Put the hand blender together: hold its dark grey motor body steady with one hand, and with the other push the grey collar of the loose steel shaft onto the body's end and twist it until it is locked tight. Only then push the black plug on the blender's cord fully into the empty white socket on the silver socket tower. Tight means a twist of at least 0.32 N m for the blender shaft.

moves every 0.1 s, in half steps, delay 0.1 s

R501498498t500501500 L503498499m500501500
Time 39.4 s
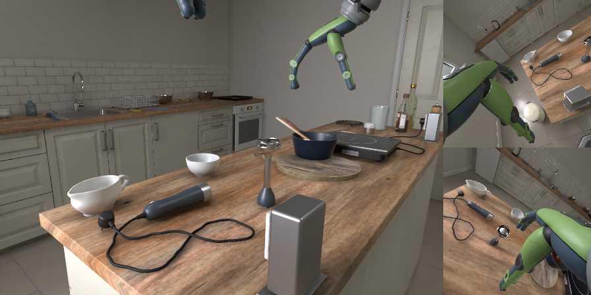C514 R562508432500600500425500566118t515472641i523610644m506610644e668432380 L508483324500600500575500434118t515527641i523390644m506390644e575430224

R498510490508496498500t500506502i500494500m500494500 L496514520503500499500t500495502i500506500m500506500
R493528478519490494500t500511502i500488500m500488500 L488538552505502496500t500489502i500512500m500512500
R487544468529486493500t500511504i500488500m500488500 L480560580506502492500t500489502i500512500m500512500
R485550465532484492500t500512501i500488500m500488500 L478568593508502493500t500491503i500512500m500512500
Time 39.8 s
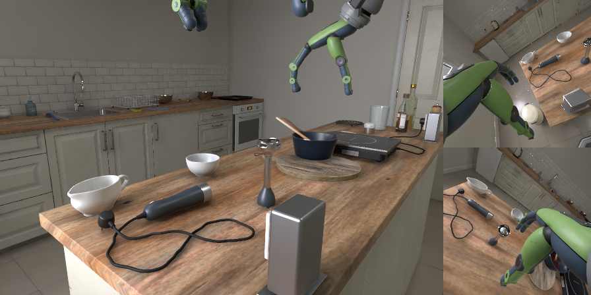C514 R560512430503600510422496562103t515482644i523599644m506600644e667431379 L506489332503600502575499434102t515518643i523401644m506400644e570429230

R486550463534482491500t500510500i500488500m500488500 L477570594510502494500t500491501i500512500m500512500
R486550463534482491500t500506498i500488500m500488500 L477570594510502494500t500491500i500512500m500512500
R486550463534482491500t500505499i500488500m500488500 L478568593509502491500t500495498i500505500m500505500
R487552464532482490500t500506501i500488500m500488500 L477568594509502491500t500498499i500505500m500505500
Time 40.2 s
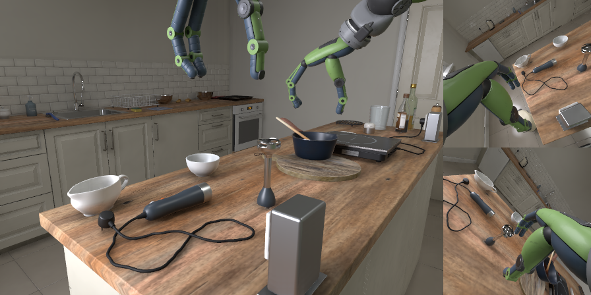C514 R558520425506596528416490553080t515491644i523587644m506587644e664431378 L502500348507600507574499433080t515508645i523413644m506413644e561430240

R487550464532482490500i500488500m500488500 L477570594511502492500t500499497
R487552464532482490500t500508499i500488500m500488500 L477570594510502494500t500493499m500503500
R487552466534482491500t500506500i500495500m500494500 L478568593510502494500t500502499m500501500
R487552466534482491500t500509501i500495500m500495500 L478568593510504494500t500490503i499509499m500505499
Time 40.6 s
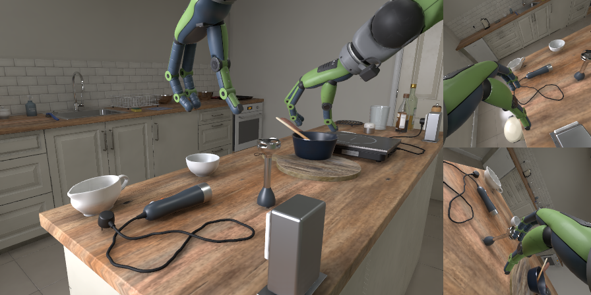C514 R555531419508586551409485538058t515498645i523571644m506571644e654432376 L498515368513598512573499432075t515507644i523416644m506416644e547435258

R487552468534482491500t500512502i500497500m500496500 L477568594510504494500t500498500i500501500m500501500
R487552473534482491500t500512501 L477570594510502494500
R485554481534484491500t500505501i500496499m500497499 L477570594511502492500t500499499
R484554492532484490500t500518502i499487497m500493498 L478570593509502491500m500499500
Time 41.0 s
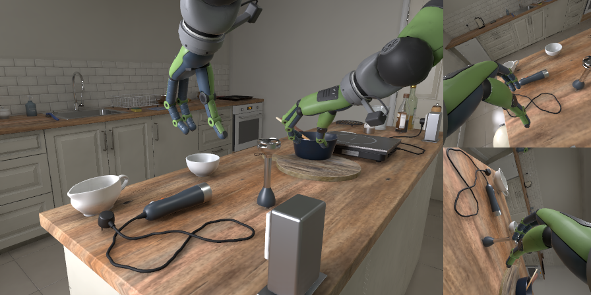C514 R552540415506573569404484525041t515511646i523567644m506567644e642434376 L493528386518597517571499430071t515504644i523418644m506418644e537444274

R484554500532482490500t500503500i500499500m500501500 L476568592509502491500t500498500
R483554511532482490500t500512501i499495499m500498500 L477568594510502494500
R481556519533482493500t500494499i501507502m500504501 L477568594510502494500
R479556527533482493500 L479570595510502494500
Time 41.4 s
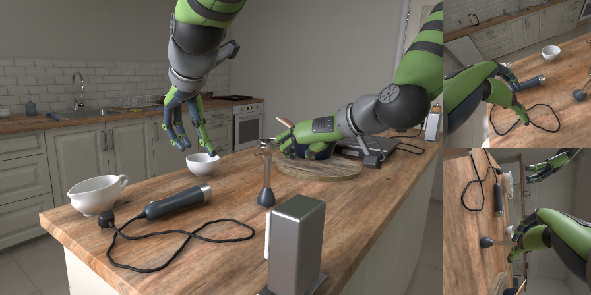C514 R548549418501557582402486511028t515521648i522562643m506565643e627441377 L489541404524595522570499429068t515501645i523418644m506417644e528457288

R479556536534482491500 L477570594511502492500
R479554543534482491500i500502500 L477570594510502494500
R478554545534482491500 L476568592511500492500
R477556547532482490500e427568513 L478568593508502493500
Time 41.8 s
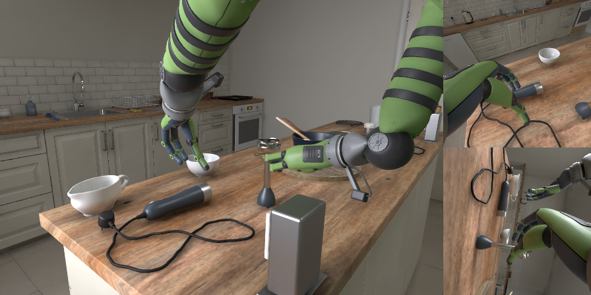C514 R543559426494538592400491497038t515514647i523567644m506568643e613451381 L485554422529592527569499428068t515501645i523418644m506417644e521475302

R478554545532484490500 L478566593508502493500
R479552543532484492500 L479566591510502494500
R484542534526486493500 L484554573509500496500
R491526520 L492532541506500497500
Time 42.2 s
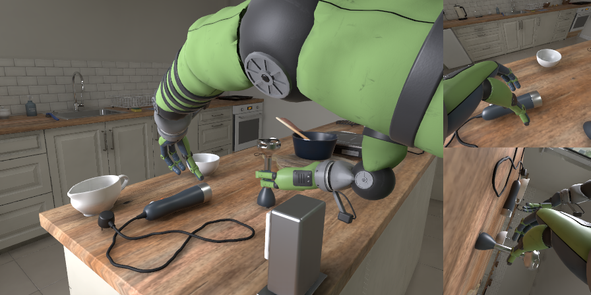C514 R539568434486520597401499486038t515514647i523567644m506568643e602464383 L481566438534589530568499427068t515501645i523418644m506417644e520499317

hold
hold
hold
hold
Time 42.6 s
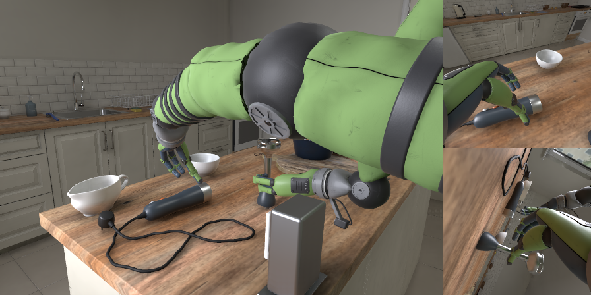C514 R538569435485518597401500485038t515514647i523567644m506568643e601465383 L481567440534588532568500427068t515501645i523418644m506417644e521503318

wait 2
R503496499 L504496497
hold
R503496499 L504496497
hold
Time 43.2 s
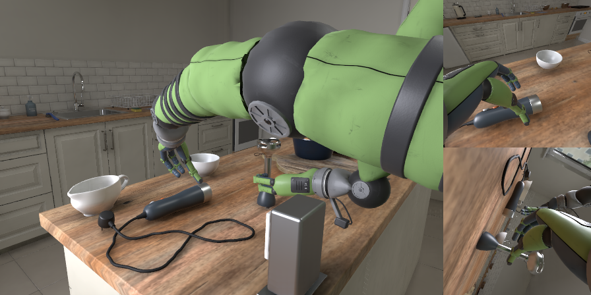C514 R538569435485518597401500485038t515514647i523567644m506568643e601465383 L481567440534588532568500427068t515501645i523418644m506417644e521502318

hold
R492502519502514501500 L512528511
R486508540502526501500 L522558523
R484512555500526500500 L528572528
R491512559500518500500 L524560524
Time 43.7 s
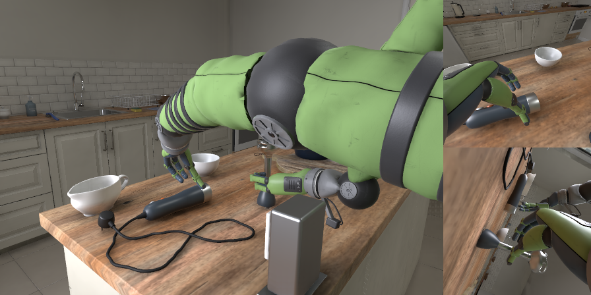C514 R537570441496517598400500496038t515514647i523567644m506568643e598469383 L484576444535588532568500427068t515501645i523418644m506417644e522508322

R499508554 L521546516
R502506544 L518538512
R502504526 L511522506
R502500510500500500500
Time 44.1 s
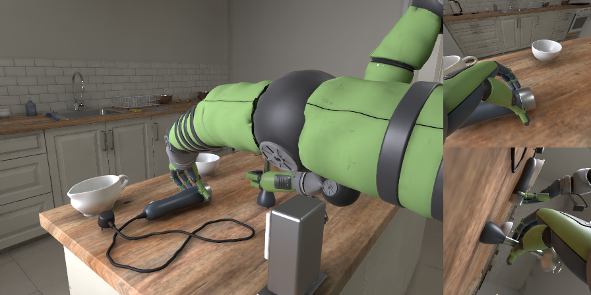C514 R537572450500517599400500500038t515514647i523567644m506568643e598471387 L486583447534588532568500427068t515501645i523418644m506417644e524513325

R500498500
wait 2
Rt500502500i500497500m500498500 Lt499500500i500503500m500503500
Rt500504500i500495500m500495500 Li500505500m500505500
Ri500495500 Li500505500m500505500
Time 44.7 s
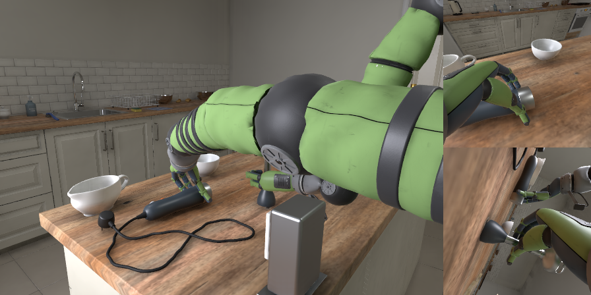C514 R536572450500517599400500500034t515516647i523565644m506566643e598471387 L486583447534588532568500427066t515501645i523420644m506420644e524513325

Rt500504500i500495500m500495500 Li500505500m500505500
Rt500504500i500495500m500495500 Li500505500m500505500
Rt500504500i500495500m500495500 Li500500499m500505500
Rt500504500i500495500m500495500 L504498497t500492502i500505499m500502499
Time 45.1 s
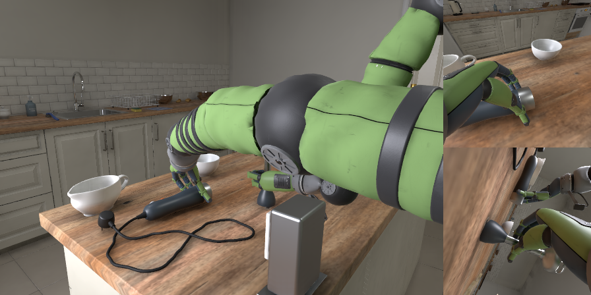C514 R536572450500517599400500500025t515520647i523559644m506560643e598471387 L486583447534588532568500427062t515501645i523424644m506424644e524513325

Rt500504500i500495500m500495500 Lt501473504i499515497m500506498
Rt500499500i500499500m500495500 Lt502456503i498526493m500512496
Rm500495500 Lt502453500i497529491m500515495
Ri500501499m500495500 Lt501456498i497532489m500518494
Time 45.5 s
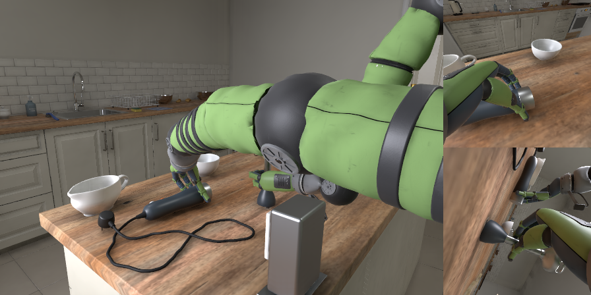C514 R536572450500517599400500500019t515521647i523557644m506553644e598471387 L487583446534588532568500427052t515491648i523424644m506424644e524513325

Rm500495500 Lt501458498m500519494
Rm500495500
Rm500495500
Rt500508501i499495499m500498499
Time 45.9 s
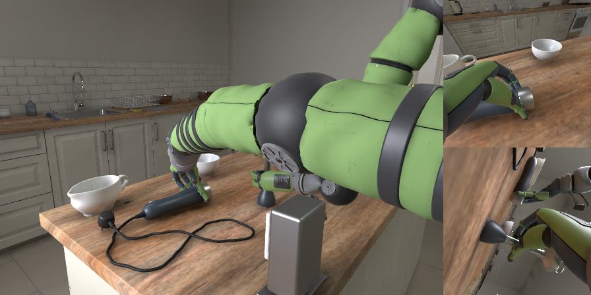C514 R536572450500517599400500500017t515520647i523557644m506548644e598471387 L487583446534588532568500427051t515490648i524424644m506424644e525513325

Rt501526499i497485494m500494495
Rt502544494i496477489m499489492
Rt503545492i496475487m499487492
Rt503541491i495471485m499483491
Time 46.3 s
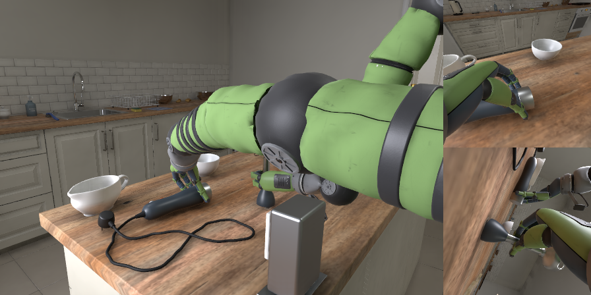C514 R536572450500517599400500500000t515536648i524556643m506547643e598471387 L487583446534588532568500427051t514490648i524424644m506424644e525513325

Ri494470485
Lt503460498
hold
hold
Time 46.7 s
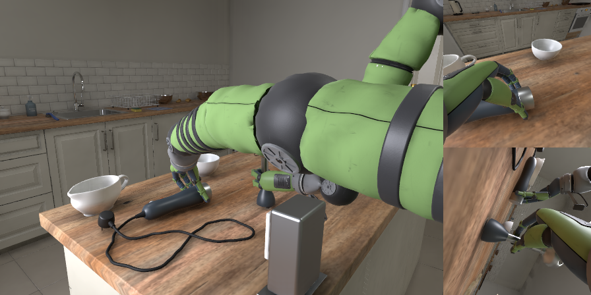C514 R536572450500517599400499500000t514539648i524556643m503546643e598472387 L486583446534588532568500427052t515491648i524424644m506424644e525513325

Re493502492
R503500499e484500471
Re471500448
Re465502434
Re462504427
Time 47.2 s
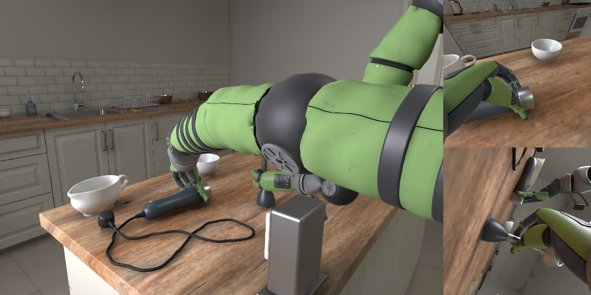C514 R536572450500517599400499500000t514539648i523556643m503546643e594471379 L486583446534588532568500427052t515491648i524424644m506424644e525513325

Ri494469484m502485492e462508423
Re463514421
Re464518422
Re464524422
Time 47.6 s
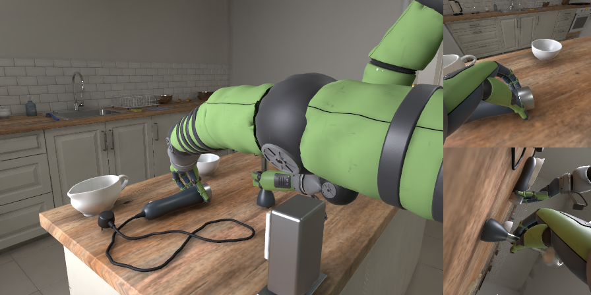C514 R536571450500517599400499500000t517539648i524556643m509547644e589472369 L487583446534588532568500427052t515491648i524424644m506424644e525513325

Re465528420
Re466534419
R501494498496504498500e478522430
R500472500486514501500e503484452 L501496498503500499500
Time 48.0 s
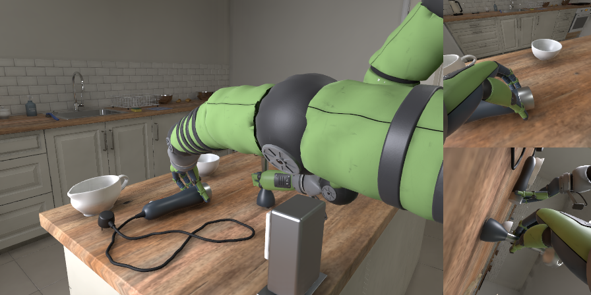C514 R536571450500517599400499500000t517539648i524556643m509547644e584476355 L487583446534588532568500427052t515491648i524424644m506424644e525513325

R496454503476524503500 L502492496504500497500t503460498i496532490m499519494
R494442508471528507500 L503490495505500496500
R492452511469528506500 L503488495505502496500
R491466522469530506500 L500486496505502496500t504461499
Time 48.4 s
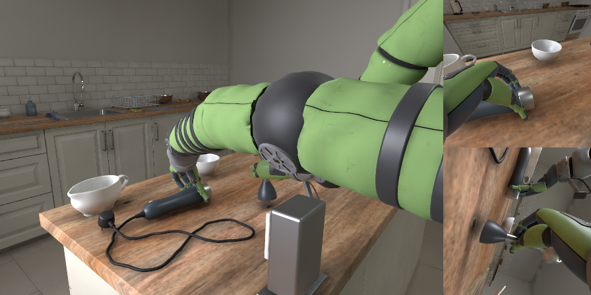C514 R536565451513531594401497514000t517539648i525555643m509547644e588468349 L487583446536587533568500427052t514491647i522423644m505423645e523513323

R487478529469530506500e502496501 L500486496505500496500
R485486533470530509500e491512500 L500488496506500494500
R485490533470528509500t502534490i493471485e486522501 L503488495505500496500
R486490531473526508500 L503488495505500496500
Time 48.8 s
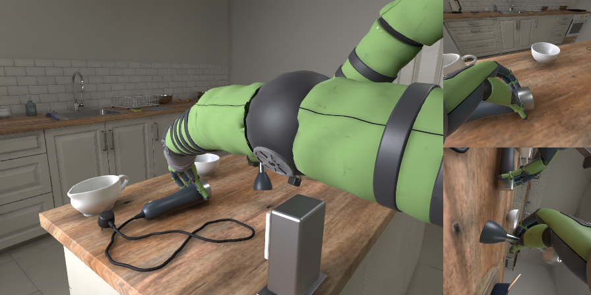C514 R535562456528549582406498534000t517539648i525555643m509547644e588468349 L486581446539585536568500427052t514490647i522423644m505423645e521513322

R486490531473524508500 L503488495505500496500
R485492533473524508500 L500488496505500496500
R486492535471524512500 L500486496505500496500
R487494536469524515500 L500486496505498496500
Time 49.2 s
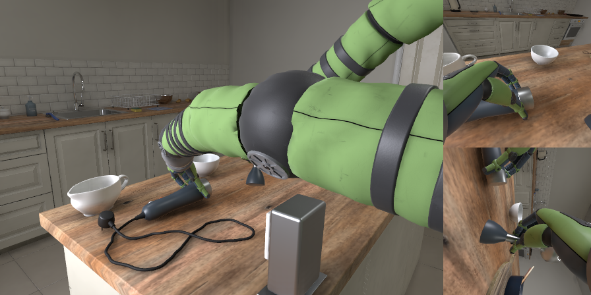C514 R532562461537564567412500548000t516538647i525556644m510547644e590467361 L486580446541583538568500426052t514490647i522423644m505423645e520513320

R486496535471522521500 L500488496505500496500
R481500531476516528500
R480504525483508536500t504535491
R480510517492500541500 L502494496
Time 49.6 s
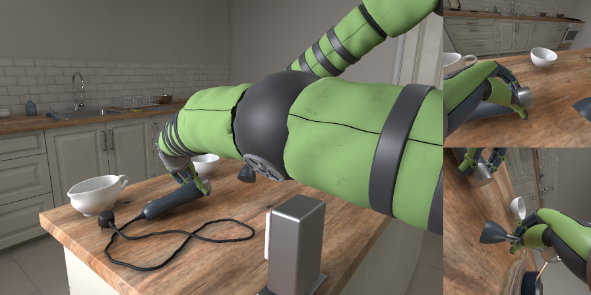C514 R528563467535579550419498559000t516538647i525556644m510547644e595467375 L486578445543581540568500426052t514490647i522423644m505423645e519513319

R482516509496496541500
R487522502499494536500
R491514500500496530500e411598378
R492506498503496524500e416620381
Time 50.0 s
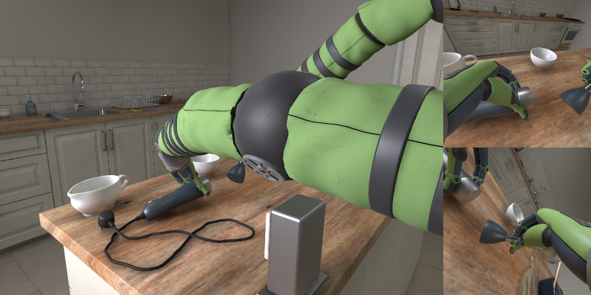C514 R524567469516586548421482558000t516538648i525556644m510547644e589471366 L486578445543581540568500426052t514490647i522423644m505423645e519513319

R488500498504494527500e432630403
R487508500505492532500t505535490m495483490e445640425 Lt503463499
R484512500506490540500
R481514501507490542500
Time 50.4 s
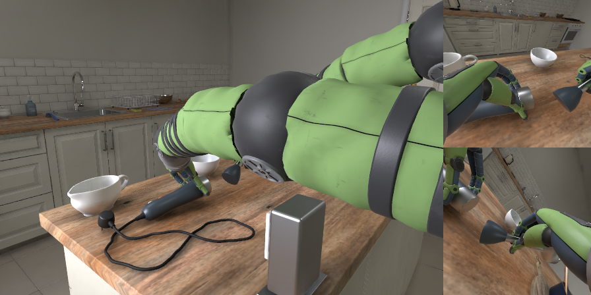C514 R520569469496587550424465554000t517538647i525556644m510547644e573500344 L486578445543581540568500426052t514491647i522423644m505423645e519513319

R482516504507490542500
R484518505507492542500
R485520503507492542500 L503496499
R483520502507490542500e498590508 Le503508506
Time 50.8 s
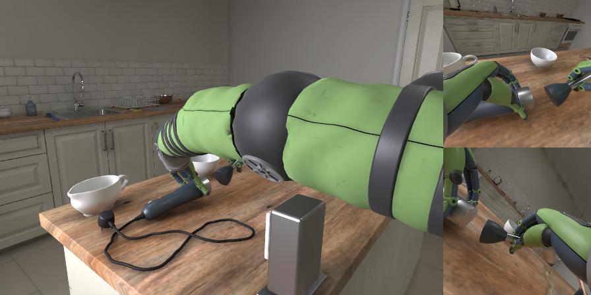C514 R516572470474581552431447549000t517538647i525556644m510547644e571515341 L486578445543581540568500426052t514491647i522423644m505423645e519513319

R487518502505492537500e500562518
hold
hold
R501496498501500503500
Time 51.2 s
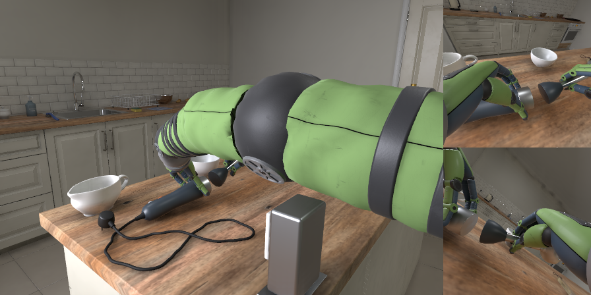C514 R512575470454571553443431544000t517538647i525556644m510547644e570527342 L486578445543581540568500427052t514491647i522423644m505423645e519513319

hold
hold
hold
R497508489494506508500e500488500
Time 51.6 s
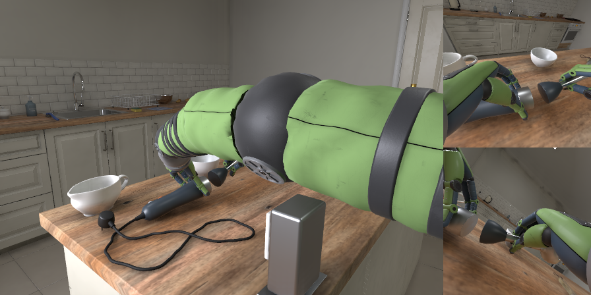C514 R512575470454571553443430543000t517538647i525556644m510547644e570528342 L486578445543581540568500426052t514491647i522423644m505423645e519513319

R491520479487512516500t506536491m495482490e496484495
R485528472484516521500e500486487
R485530472484516521500e499498488
R491516479490510515500e500498491
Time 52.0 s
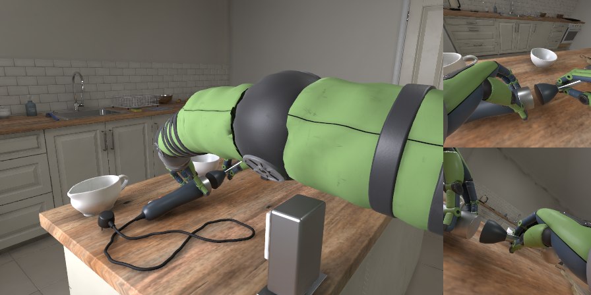C514 R510579467451570551453429552000t518540648i525556644m510547645e570525340 L486578445543581540568500426052t514491647i522423644m505423645e519513319

hold
hold
R503498499
Lt503463500i498532491
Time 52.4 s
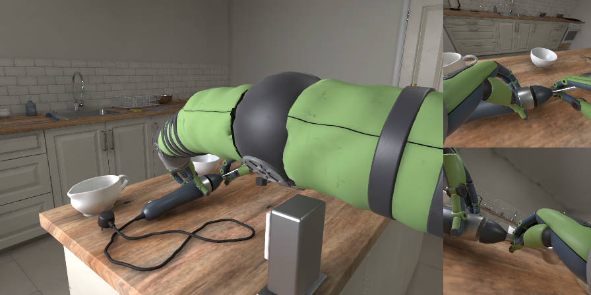C514 R508581465449569551458428556000t518540648i525556644m510547645e570525339 L486578445543581540568500426052t514491647i522423644m505423645e519513319

R501498498
R498496495
R495496493501498498500
R494496490
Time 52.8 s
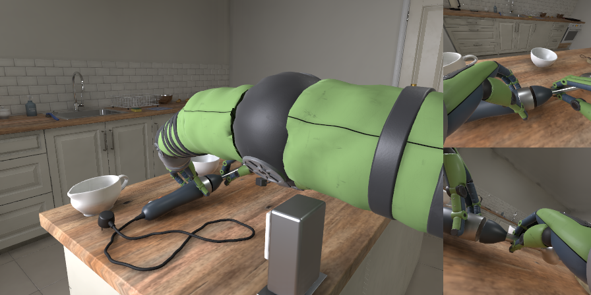C514 R508581465449570551458429556000t518540648i525556644m510547645e570525339 L486578445543581540568500427051t514491648i523425645m505424645e519513319

R494498490
R495498493t504534490i493472486m495481489
hold
R499498497
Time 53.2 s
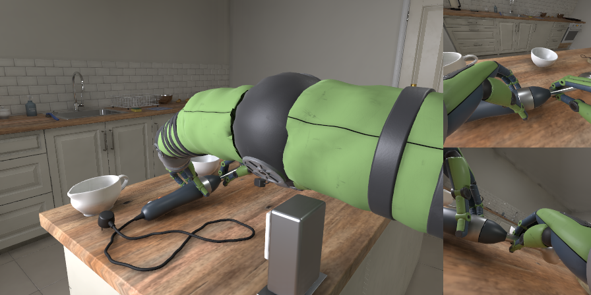C514 R507581464449570551457429555000t517540648i525556644m508547645e570525338 L486579445543581540568500427051t514491648i523424645m505424645e519513319

Rm497483490
hold
R499498497498500499500
R499496497489502492500m495482489
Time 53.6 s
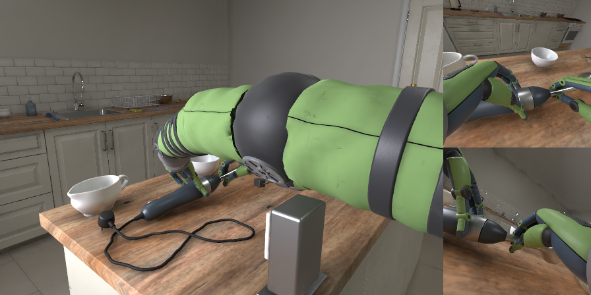C514 R507581464449570551457429555000t518540648i525556644m510547644e570525338 L486579445543581540568500427051t513491648i523425645m505424645e519513319

R499494497478504482500
R499490497470506475500
R501490498468506471500i494471485m499484491
R501490498468508471500
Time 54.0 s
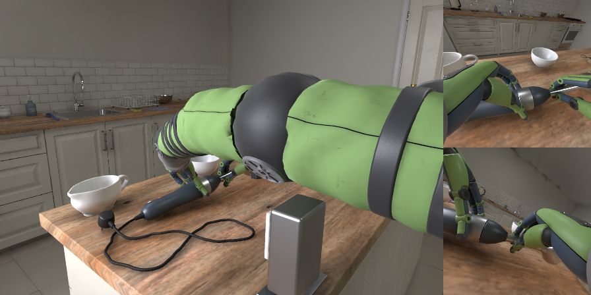C514 R507581463459581542452442565000t515540648i524556644m505547644e572507345 L486579445543581540568500427051t514491648i522424645m505424645e519513319

R500492500468508471500
R500492500468506471500
R500490500467506473500
R499486502467506473500
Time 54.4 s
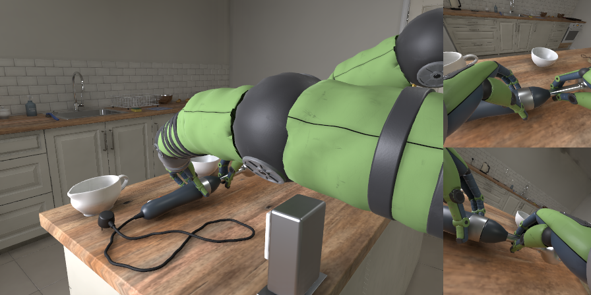C514 R508582462476594525446465577000t516540648i522555644m507547644e581485364 L486579445543581540568500427051t514491648i522424645m505424645e519513319

R497484501468506474500 Lt504463499m501518494
R496482503469506472500
R496484503469506472500
R496484503467506473500
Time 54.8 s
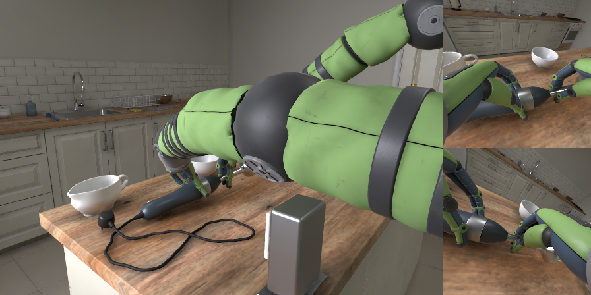C514 R508581461490599509446487583000t516540648i522555644m507547644e592478384 L486579445543581540568500427052t514491648i522424645m505424645e519513319

R497488501467506473500
R500490500475506482500
R501494498487504491500
R502496496
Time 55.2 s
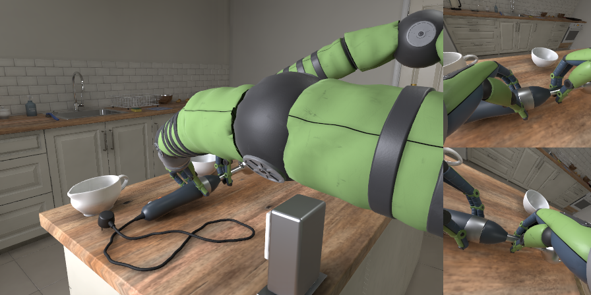C514 R508579461506599490449512585000t516540648i522555644m507547644e597487398 L486579446543581540568499427052t515491648i522424645m506424645e519513319

hold
hold
R504522500491500509500t504527493i497477489m499487494 L509506500494500511500
R506546501485500515500t502510498i499491497m499495498 L510518503488500518500
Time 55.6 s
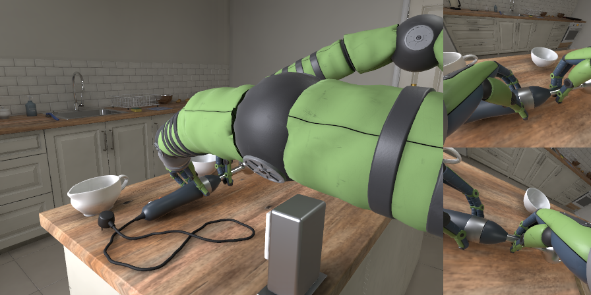C514 R508580461505599488448513585000t516540648i522556644m507547644e598487399 L486579445542582539568500427052t515491648i523424645m506424645e519513320

R507544504486500513500t500499500i500500501m499500500 L512516504489502517500
Ri500501500m500501500
Rt501501500i499501499m500501499 L504494497
R502492496499502502500t501501500i499501499m501501499
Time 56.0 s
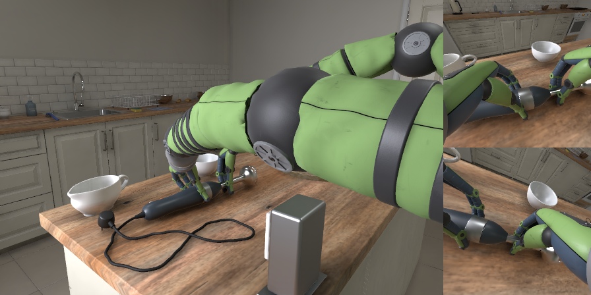C514 R509585461499598482447515584003t514536648i522559645m507549645e600489403 L486582446536587534568501427051t514491648i523424645m506424645e522512322

R504470502t501496501i500504499m500505499 L505494498500500500500
R508446511503500504500t501484500i501510499m500515498 L505494498
R523434521509496509500t501474498i501517499m500524498
R543438530513492518500t500474497i501522498m499521496
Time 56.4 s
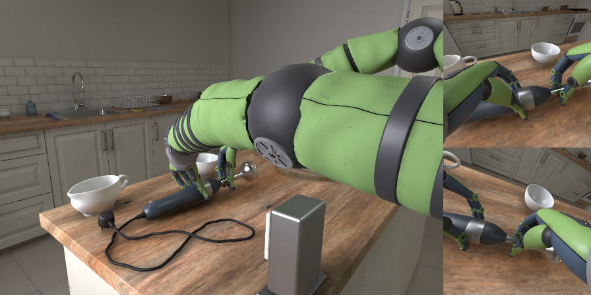C514 R509580462498598483447514584023t515526649i522567644m507562645e601487403 L487581446536587535569501427052t515491648i523424645m506424645e522511322

R558450535516490525500t500479497i500524498m498524495
R567464536519490528500t499483497i500516500m499518499
R565472535520488531500t500487498m500511502
R565480532522488532500i500499502m501501503
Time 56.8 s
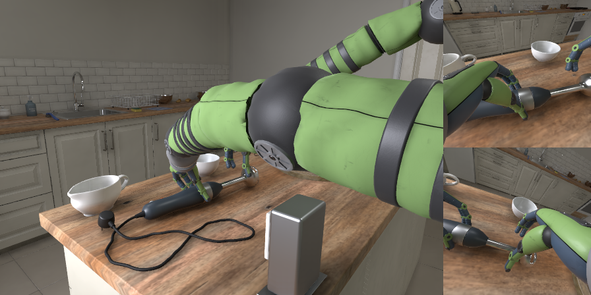C514 R520571470481598494441493580080t515497644i523593643m506591642e615471405 L487582446536587534568500427051t514491648i523425645m506424645e522512323

R559492529522486535500i500496501
R552504525522486535500
R547512523522486535500
R542514520521488534500
